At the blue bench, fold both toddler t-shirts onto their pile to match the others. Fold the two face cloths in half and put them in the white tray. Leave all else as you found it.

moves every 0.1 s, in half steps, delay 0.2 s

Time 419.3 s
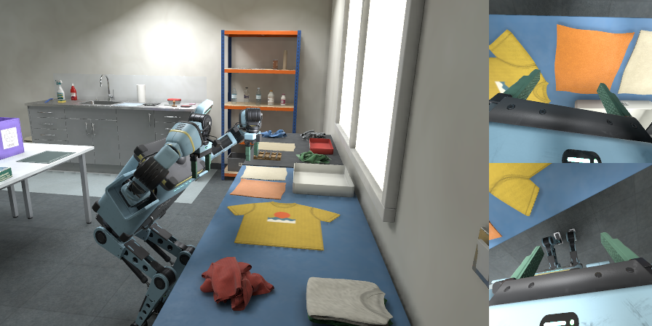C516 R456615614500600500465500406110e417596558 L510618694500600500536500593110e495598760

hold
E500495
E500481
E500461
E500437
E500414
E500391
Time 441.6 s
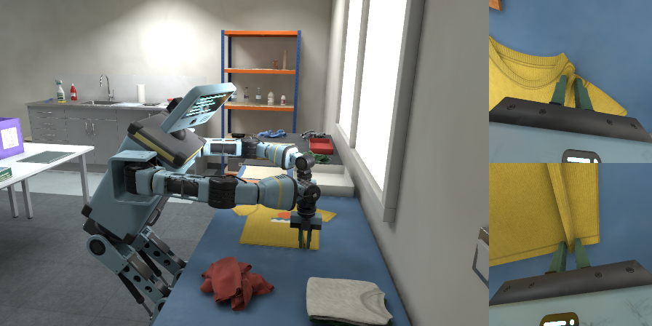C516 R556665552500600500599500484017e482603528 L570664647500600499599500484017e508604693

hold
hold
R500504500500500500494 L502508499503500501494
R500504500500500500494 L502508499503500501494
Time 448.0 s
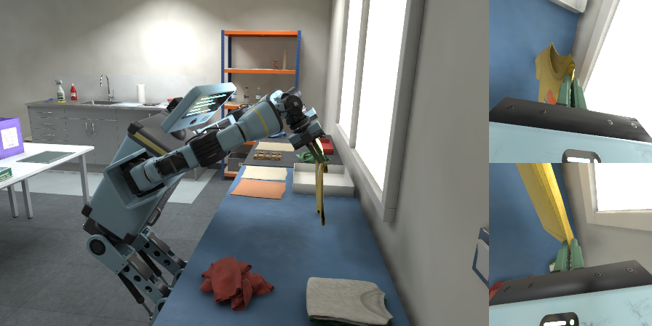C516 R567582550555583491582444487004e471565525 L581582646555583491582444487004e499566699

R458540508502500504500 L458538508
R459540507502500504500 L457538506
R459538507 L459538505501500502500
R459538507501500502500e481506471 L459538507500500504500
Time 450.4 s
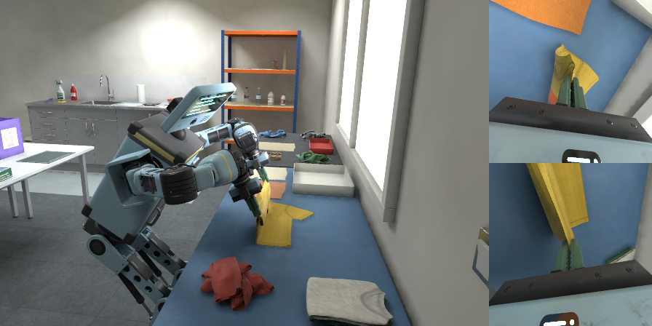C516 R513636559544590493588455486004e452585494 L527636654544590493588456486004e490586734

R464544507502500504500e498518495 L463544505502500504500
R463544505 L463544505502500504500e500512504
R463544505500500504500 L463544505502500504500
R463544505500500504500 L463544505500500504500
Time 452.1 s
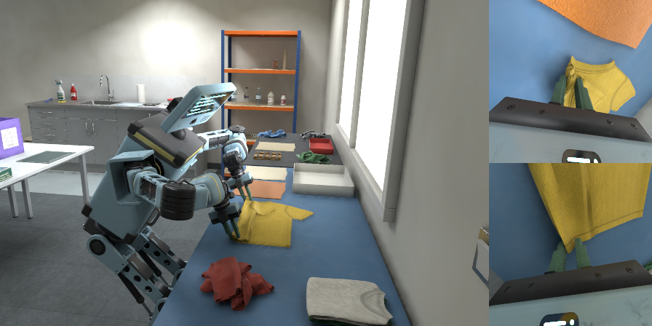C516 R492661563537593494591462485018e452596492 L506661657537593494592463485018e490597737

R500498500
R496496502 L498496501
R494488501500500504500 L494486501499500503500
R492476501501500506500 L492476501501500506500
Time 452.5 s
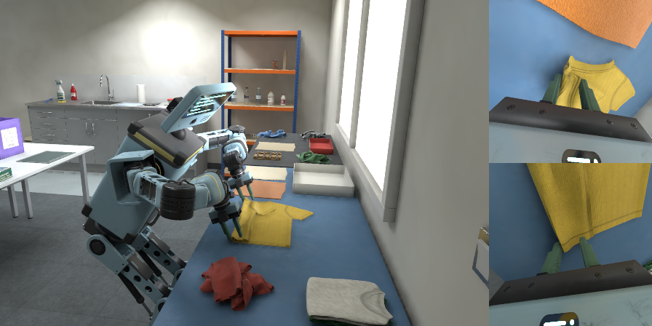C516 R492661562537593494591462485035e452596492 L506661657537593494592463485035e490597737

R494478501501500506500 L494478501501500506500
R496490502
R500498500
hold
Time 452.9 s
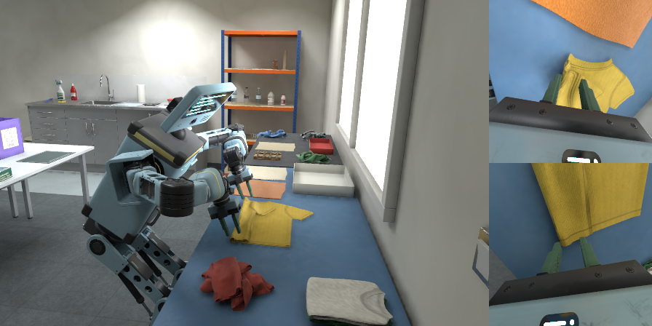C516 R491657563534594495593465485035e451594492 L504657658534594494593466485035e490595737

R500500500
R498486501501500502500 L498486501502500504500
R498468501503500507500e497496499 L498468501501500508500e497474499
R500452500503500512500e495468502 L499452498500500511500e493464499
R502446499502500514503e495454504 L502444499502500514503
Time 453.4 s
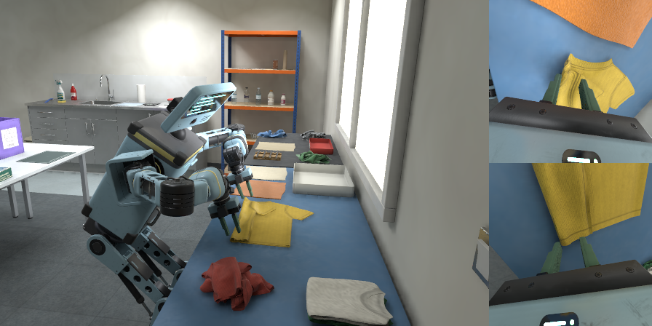C516 R490656563533594495593466485035e451593492 L504656658533594495593467485035e489594737

R516442497502500514500e499462507 L517444499502500514500
R537446495503500512503 L537446495503500512500
R557454490503500512500 L557454490502500510500
R569462489502500510500 L571462488502500510503
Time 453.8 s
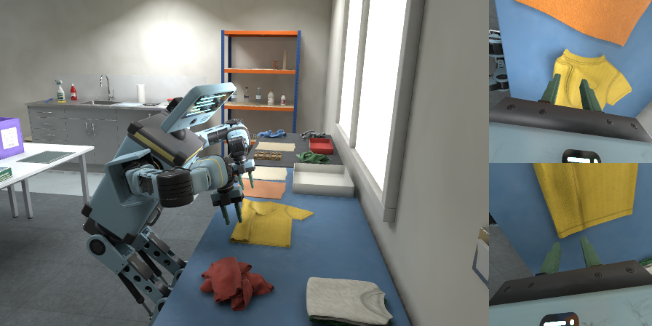C516 R492644562524597496596476485038e450586492 L506644658524597496596476485038e488587737

R573472487500500511500 L574472489502500510500
R571484488500500511503 L572486490502500510500
R569494489501500508500e532498527 L570494491501500508500
R567500488501500508500e530498528 L568498490501500508500e521496464
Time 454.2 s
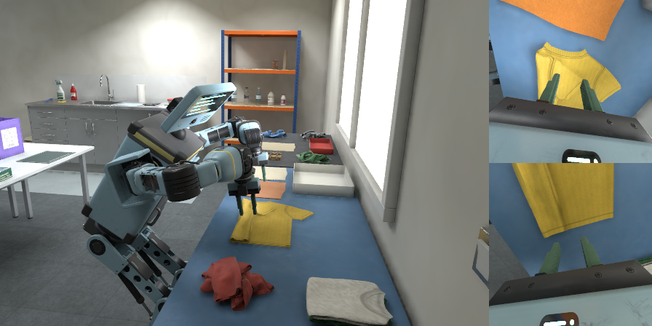C516 R506636560515599498598485484039e455583496 L520636655515599498598485484041e492584731

R567500488501500508500e533500531 L568500490501500508500
R569500489501500508500 L568500490501500508504
R571500488501500508500 L569502489501500508500
R571500488501500508503 L571502488501500508500
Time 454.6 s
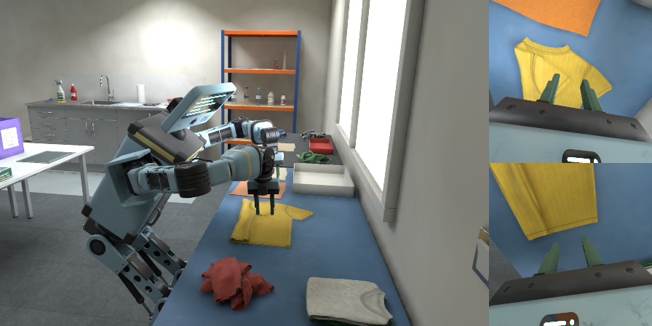C516 R521635558508600499598492484042e462583503 L535635653508600499598492484041e497584723

R559500489501500506500 L560500491501500506500
R545500493502500504500 L545500493500500504500
R524498496 L525500498501500502500
hold
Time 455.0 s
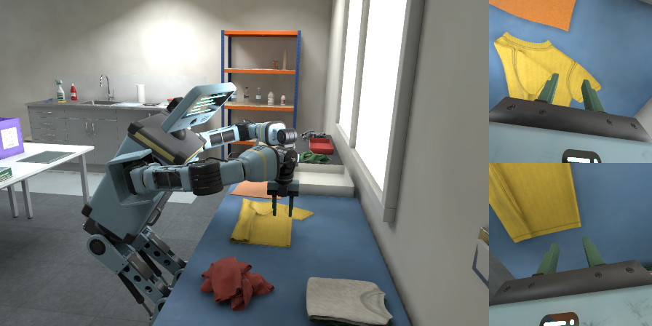C516 R536635555501600500599499484045e471585512 L550635650501600499599499484045e502586712

hold
R500500500
L502500499
R500510500 L510510487
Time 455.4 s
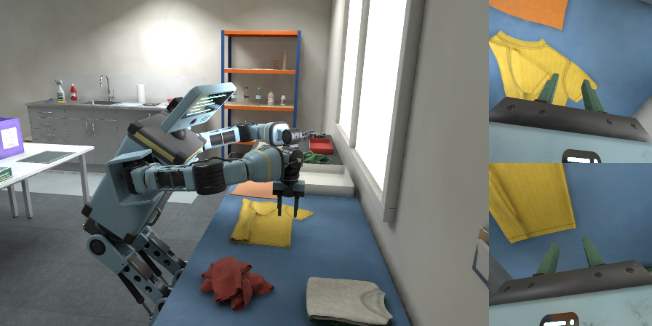C516 R539635555500600500599500484045e473585514 L553635650500600500599500484045e503586709

R500524500e502506499 L518524470
R500540500e504510500 L529538452
R500548500500500500497 L537548440e517520425
R498552501500500500497 L538554437e513524420
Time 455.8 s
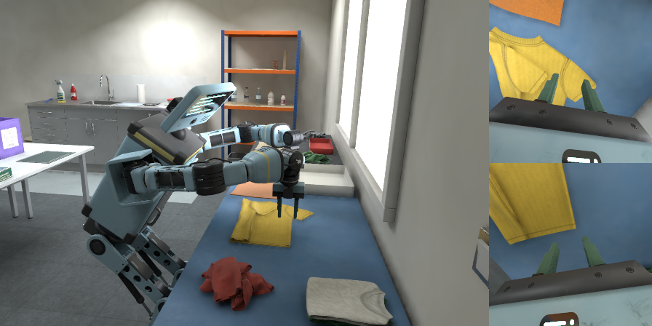C516 R539636555500600500599500484045e473586514 L554636648500600500599500484045e504587705

R498550501 L535550441
R500548500 L529548452
R500544500 L524544461
R500540500 L518538472
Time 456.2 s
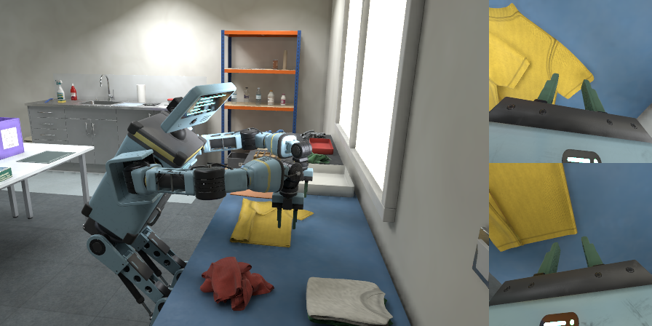C516 R539648555500600500599500484042e473590513 L563648634499600500599500484045e508593688

R500536500 L510536483
R498534501 L506534493
R500532500 L503530497
R500530500 L503528497
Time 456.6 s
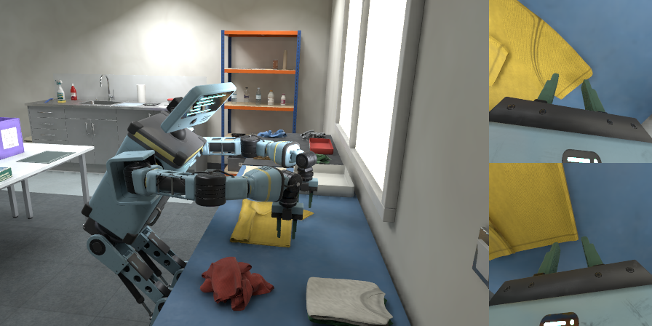C516 R539657555500600500599500484042e473595513 L567657627500600500599500484045e508599677

R500526500 L501526497
R500520500 L500518500
R500514500 L500512500
hold
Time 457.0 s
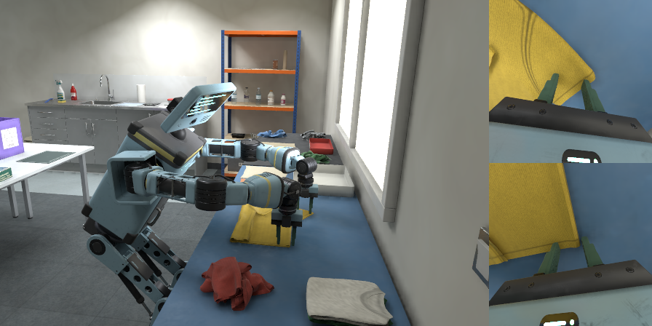C516 R539664555500600500599500484042e474599513 L567664627500600500599500484045e507603675

R500506500 L500506500
hold
hold
R500506500498500501495 L500506500500500500494
R498506501498500501490 L498506501500500500490
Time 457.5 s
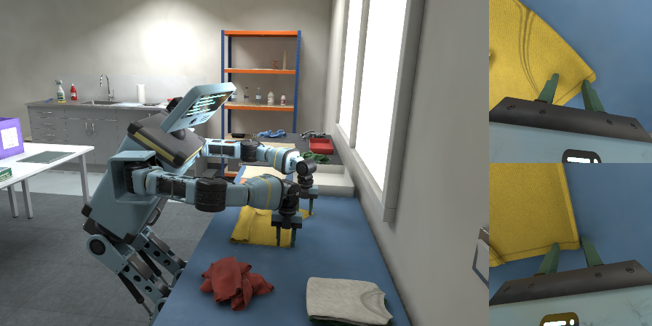C516 R539665555500600500599500484042e474599513 L567664626500600499599500484045e507603675

R496506502 L496506502
R496506500500500500494 L495506502501500502492
R494506501 L492506501
R496506500500500500495 L494506501500500500496
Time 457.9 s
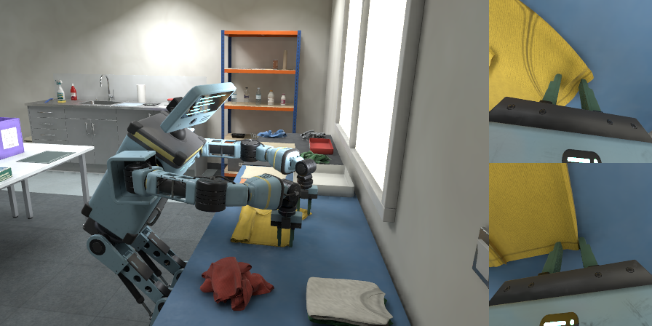C516 R538665555500600500599500484026e474599513 L567664627500600499599500484028e508603676

R496506500 L495506502
R496506500500502500496 L495506502501500502494
R494506501e496494495 L494506501
R494506501500500500495 L494506501500500500494e501494508
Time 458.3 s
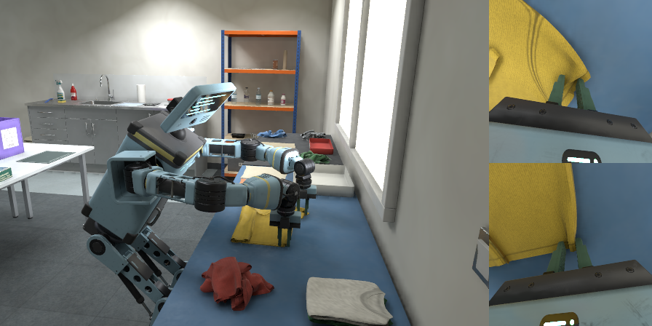C516 R537665556500600500599500484017e474599513 L565664627500600499599499484017e508603678

R494506501 L492506501
R494506501500500500494 L492506501501500502494
R491506500500500500494 L492506501501500502494
R491506500 L490506502
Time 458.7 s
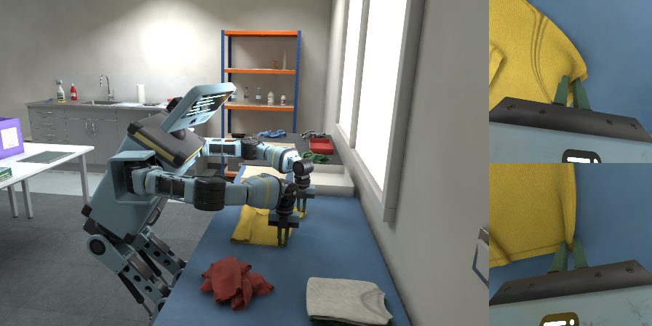C516 R536665556500600500599500484012e473598512 L564664627501600499599499484011e508602680

hold
R496506500 L495506502
hold
hold
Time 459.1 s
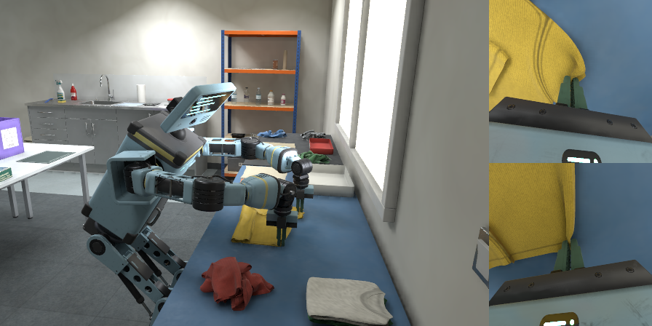C516 R535665556500600500599500484004e472598511 L563664627500600500599500484004e508601681

hold
R497500499499500498500 L496494502500498500500
R497492499500500496500 L492482501501498497500
R497482499499500492500 L490466502499500494500
R494474501498500490500 L486458502499500494500
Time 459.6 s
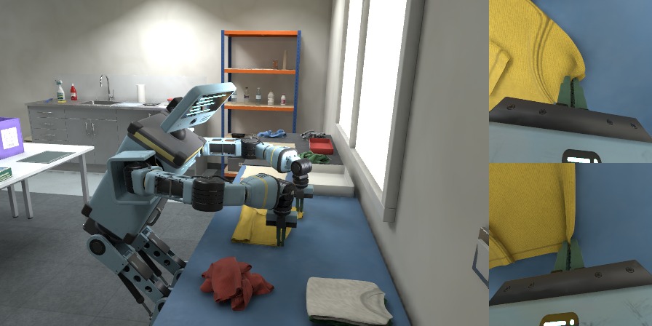C516 R534665556501600500599499484004e472598511 L562664627500600500599500484003e508601683

R493474503499500487500 L482458504499500494500
R494478501499500487500 L477462503499500494500
R492480501497500488500 L476464504499500492500e497472532
R490482502497500488500 L475470502499500492500e493474534
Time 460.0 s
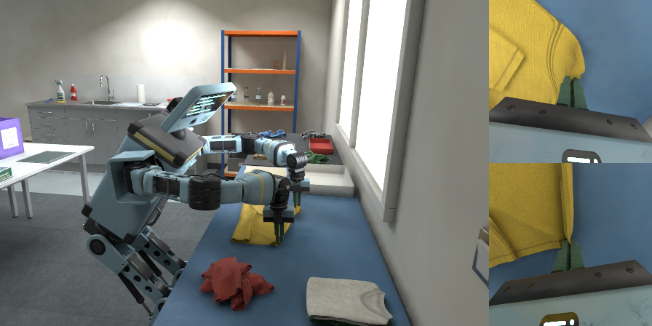C516 R533660556508600499598492484004e469595507 L559656628505600499599495484003e508596688

R489484500499500487500 L473472503498500490500e493476534
R489486500499500487500 L471474504498500490500e492480536
R486488502496500486500 L466478506498500490500e490480537
R484490503496500486500 L463478505498500490500
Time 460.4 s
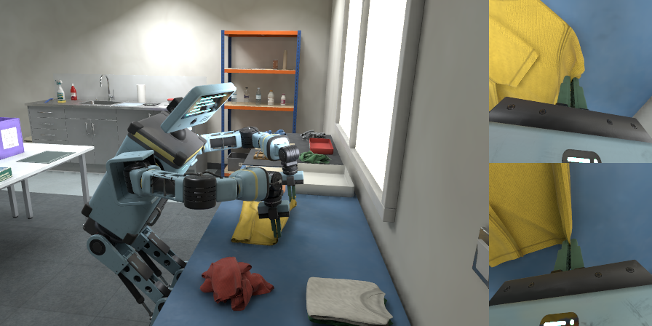C516 R531656557517599497597483485004e466593504 L554650629511599498598489485003e507590696

R482490504498500486500 L459480507498500490500
R482490504499500487500e484490488 L459484505498500490500
R486494502498500490500e486490489 L465490505499500492500
R490496502499500494500 L477494503499500494500
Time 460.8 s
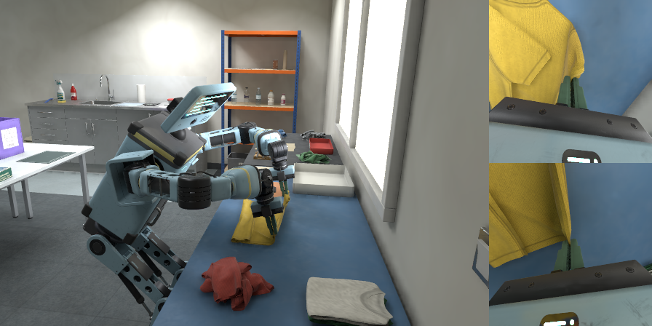C516 R528654557527596495595473485004e462592500 L546644630520598497597480485003e505586704

L490498502
R498500501
R498500501500500500500
hold
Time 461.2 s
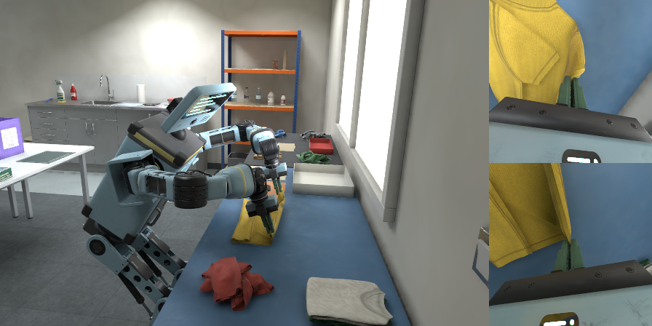C516 R525652557533594495593466485004e460591499 L540642631526597496595474485003e503585707

hold
hold
R497502499498500496500 L492502501501500497500
R494502501499500494500 L481504502499500494500
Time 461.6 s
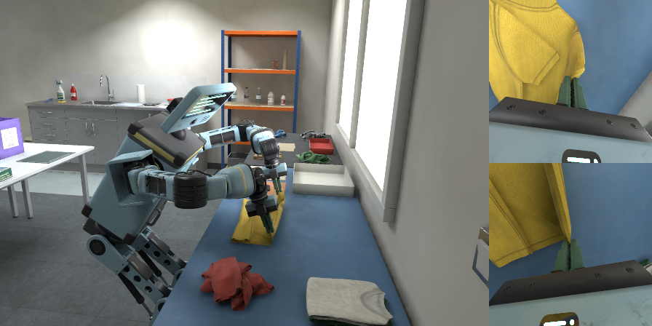C516 R525652558533594495593466485004e460591499 L540642631525597496596474485003e503585707

R489502500498500490500 L473506503499500492500
R486502502497500488500 L471508504498500490500
R486502502497500488500 L470512507498500490500
R487504501497500488500 L469514505498500490500
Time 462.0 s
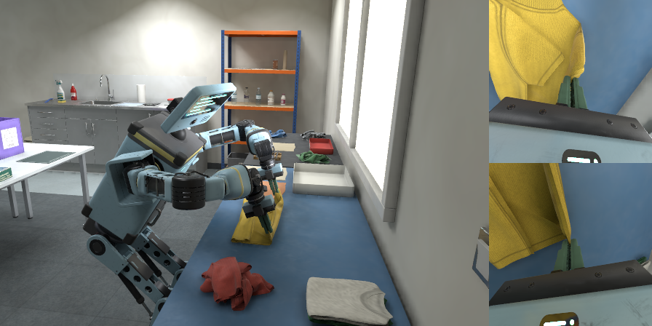C516 R523653558539592494591461486004e459591498 L535643632530595495594470485003e503585709

R490506502499500487500 L471514504500500489500e496494511
R492506501500500489500 L471516504500500489500
R494506501498500490500 L473516503498500490500
R494508501497500488500 L476518504498500490500
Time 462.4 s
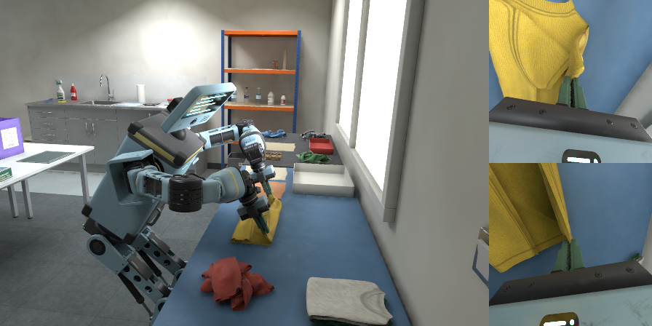C516 R521653558547588493587452486004e457592496 L529646633538592494591462486003e502585712

R496508500497500488500 L476520504498500490500
R496510500498500490500 L476522504498500490500
R496512502498500490500 L477522503500500491500
R498514501498500490500 L477524503500500491500
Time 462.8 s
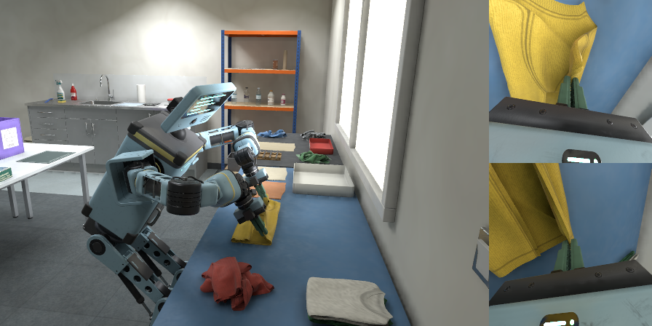C516 R520655558554583491582445487004e456594495 L523651634545589492588454486003e502586713

R498518501500500489500 L479528503499500492500
R500518500500500489500 L481528502499500492500
R500514500499500492500 L486522502499500492500
R500508500498500495500 L489516500
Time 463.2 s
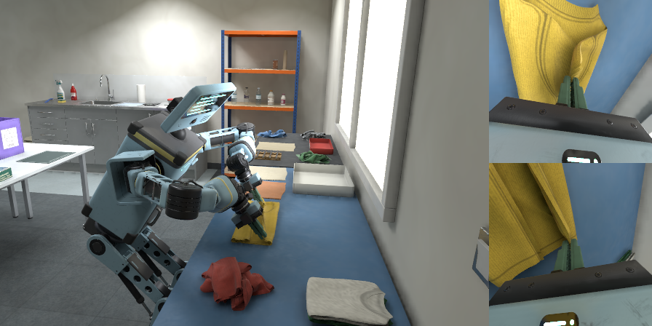C516 R519658558561579490578439487004e455597494 L518656634551586492585448487003e502590713

R500504500
R500502500 L498504501
hold
hold
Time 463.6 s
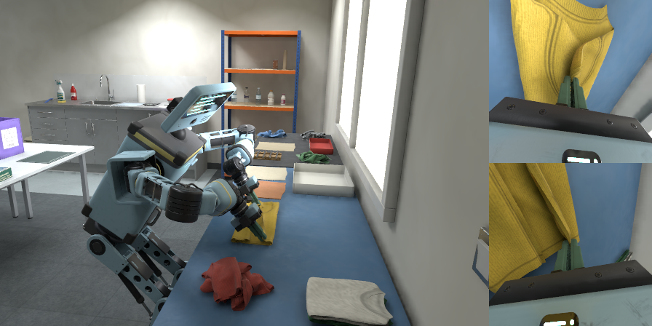C516 R519660558563577490576436488004e456599494 L516659635553584491583446487003e503592712

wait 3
R498498501500500500512 L500498500499500498512
R496494500500500500524 L498496501499500498526
R494492501501500502500 L496492502501500502500
R490492502502500504500 L494490501502500505500
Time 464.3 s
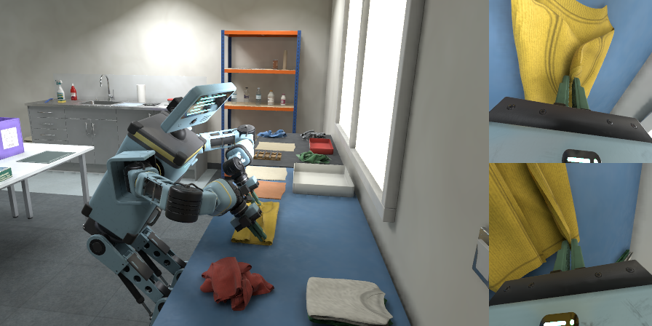C516 R519660559563577490576436488012e456599494 L516659635554584491583445487015e503592712

R482492504502500510500e497484499 L484492503502500510500e498484501
R473492503503500516500e498476501 L475494502502500514500
R467490506504500520500e495478498 L467492506503500521500
R466488506503500523500e497484499 L463490505503500523500
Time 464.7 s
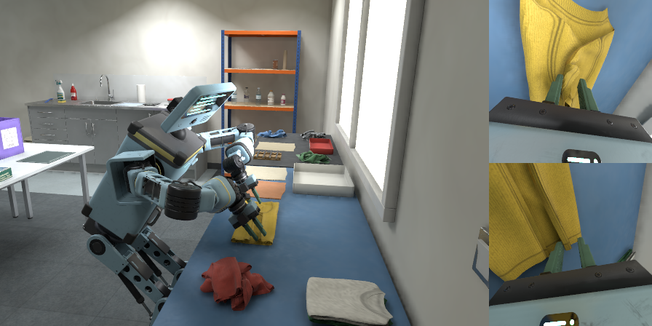C516 R516658559560579490578439487028e455597494 L514657635550586492585449487029e503590712

R470480507504500524503 L465482505503500523500
R471476504505500526507 L466480506503500527505
R476456500504500529500 L475458509504500529500
R478442494505500531505 L484442514506500528506e488468516
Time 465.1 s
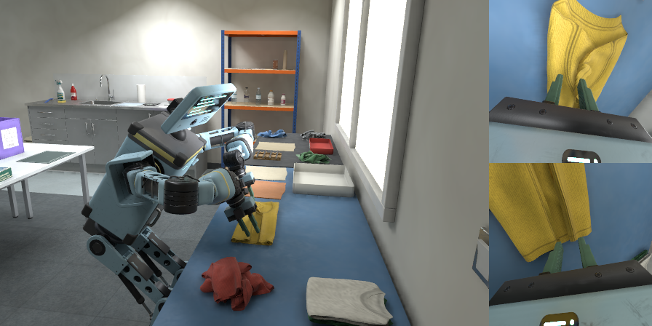C516 R508655560544589493588455486035e454593494 L506654636533594495593466485029e502588713

R477428488506500533500 L498430521505500526500e484468523
R477424482506500533505 L511426530503500527505e479470527
R480428478507500530500 L521428537503500527500
R483432472506500528500 L528432538503500523500
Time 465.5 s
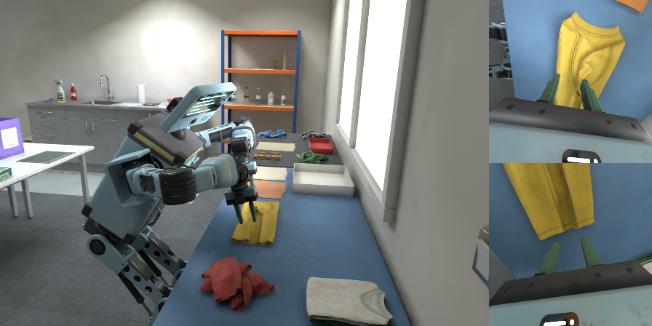C516 R504643559525597496595474485040e452585493 L503643639516599498597484485040e499582717

R488442473504500524500 L529444535
R494454476504500518500 L525456531502500504500
R497474488500500511500 L515474520
R500492496
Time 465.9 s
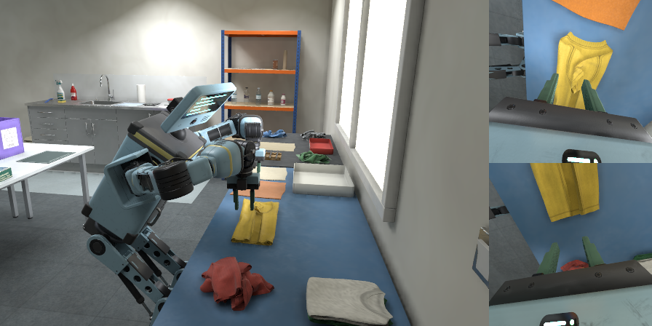C516 R500627552503600500599497484045e449581493 L509627648500600500599500484045e495579723

L502500499
hold
hold
hold
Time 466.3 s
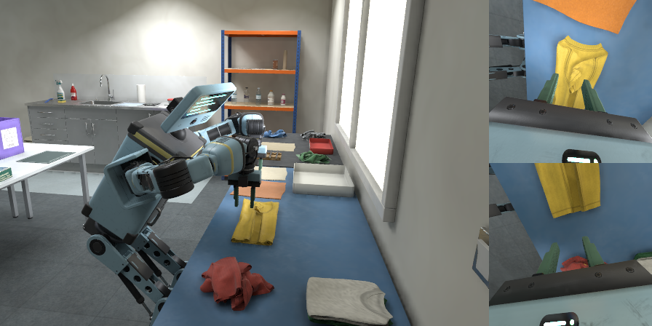C516 R500625551500600500599500484045e449580493 L511625650500600500599500484045e494578725

L513514485500500500494
L527528468500500500483
L539540454
R500500500 L545548447500500500490e529516446
L544552450e527520447
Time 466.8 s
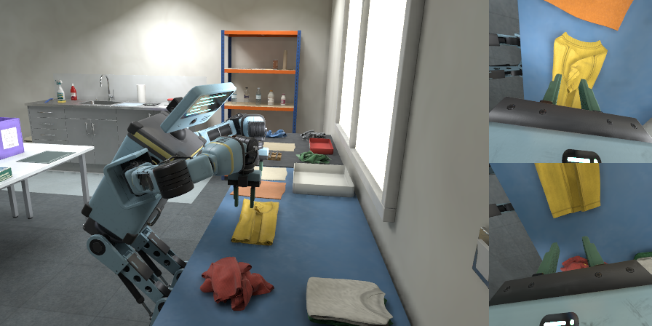C516 R500625551500600500599500484045e449580493 L513627647500600500599500484034e496579721

L538552457499500498491e523524453
L530550465e517522464
L523550472e514522468
L515554480
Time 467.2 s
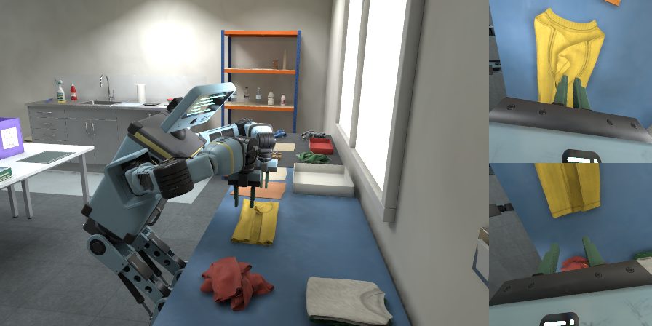C516 R500625551500600500599500484045e449580493 L522637637499600500599501484011e502584710

L511558486500500500497
L509558490
L507554490499500498495
L504540494
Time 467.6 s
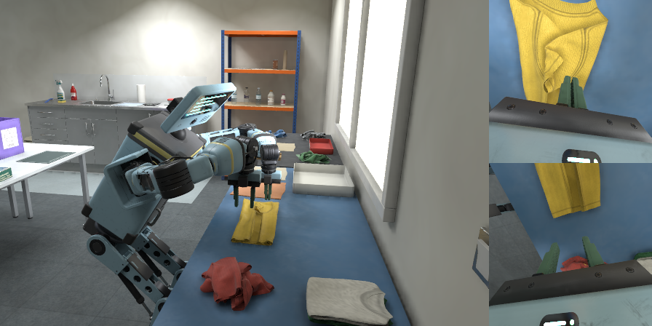C516 R500625551500600500599500484045e449580493 L526649631500600500599500484002e505590704

L501526497
L489514500500500500500
L479506503e499494503
L467502506
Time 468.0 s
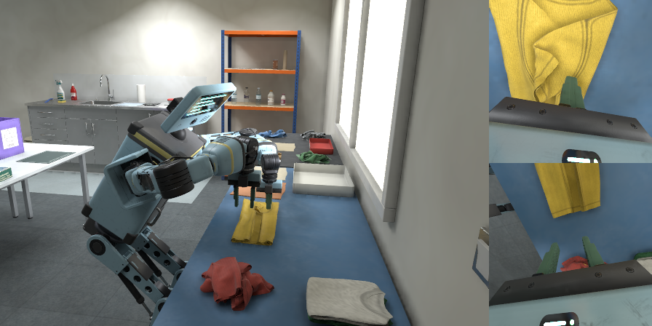C516 R500625551500600500599500484045e449580493 L528660629500600500599500484000e506595703

L459500507
L457500506
L457500506
L456500509
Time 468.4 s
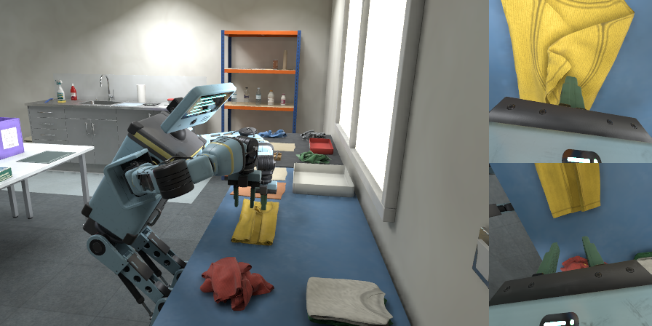C516 R500625551500600500599500484045e449580493 L521661630500600500599500484000e505594705

L457500510
L455500511e495492513
L456500513
L459500512
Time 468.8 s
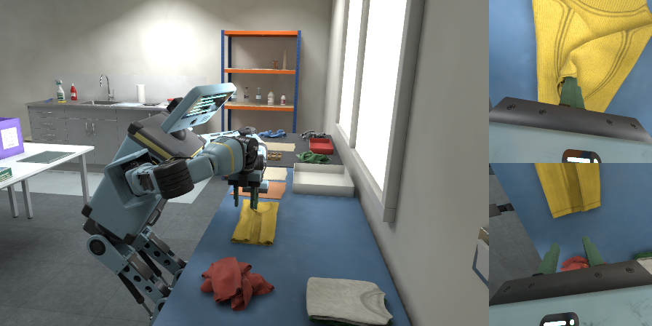C516 R500625551500600500599500484045e449580493 L511661632500600500599500484000e504594708

L465500509501500502510
L475490507500500500508
L480478504500500500516
L486454502
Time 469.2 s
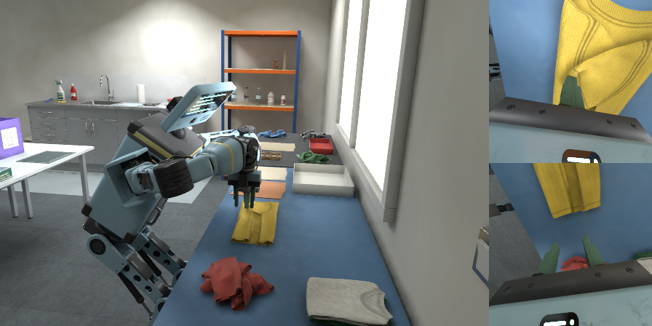C516 R500625551500600500599500484045e449579493 L502661635500600500599500484000e504593711

L488434499501500502520e493458503
L493436499
L495452498
L499474498
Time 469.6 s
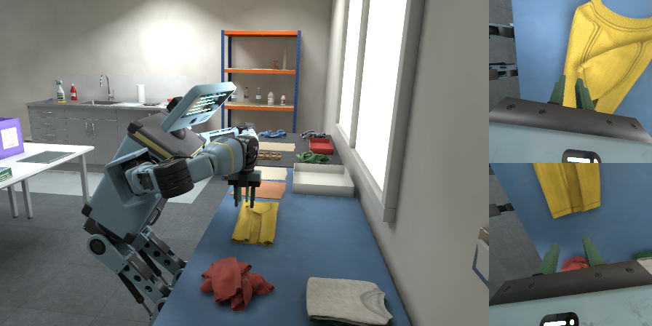C516 R500625551500600500599500484045e449580493 L499653635500600500599500485020e502587712

hold
hold
hold
hold
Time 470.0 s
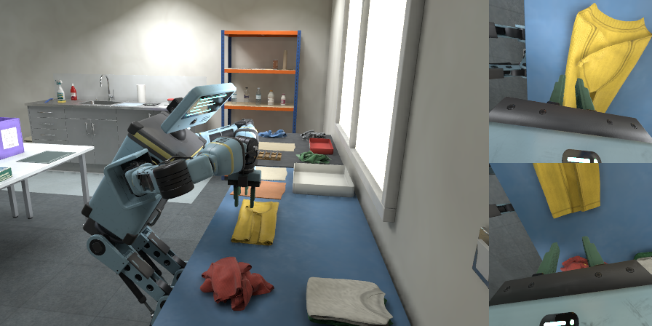C516 R500625551500600500599500484045e449580493 L498645635500600500599500484020e502584712

B500496500
B500488499
B499480499
B499474499
B499471499
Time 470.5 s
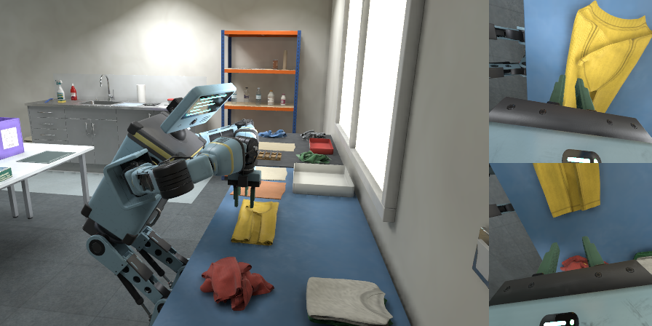C516 R500625550500600500599500484045e449580491 L498645633500600500599500484020e501584710

B500469499
B500470499
L500500500 B499475499
B499481499
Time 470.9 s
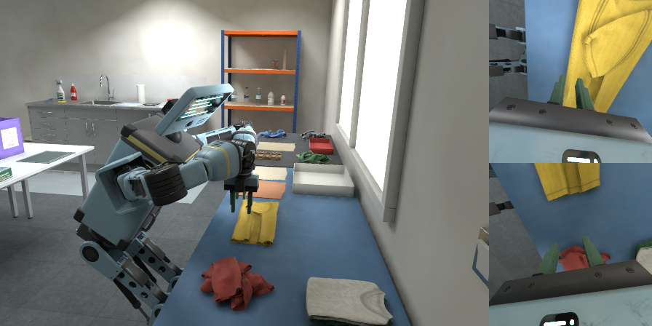C516 R497625538500600500599500484045e446580479 L496645622500600500599500484020e499584697

B500488499
hold
hold
hold
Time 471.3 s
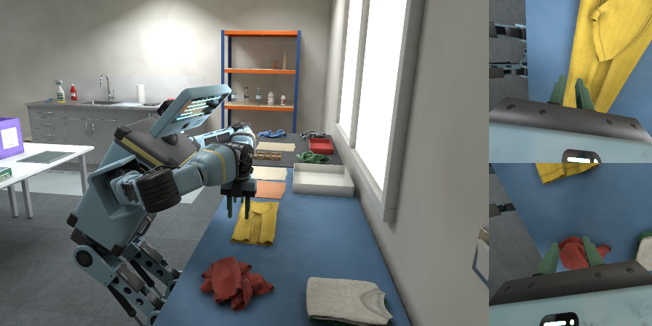C516 R495625528500600500599500483045e444580470 L494645611500600501599500484020e498584688

hold
hold
hold
hold
